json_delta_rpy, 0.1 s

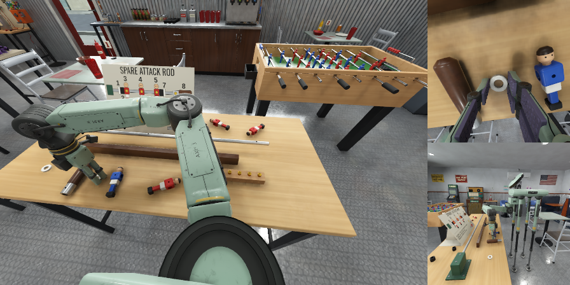R 454 476 20, -7 1 -100, -18 -98 0, 31. Base. Camera 235 8 495, 67 7 -74, 10 -99 0

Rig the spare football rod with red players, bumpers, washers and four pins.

{"arm": {"grip": 0.21}}
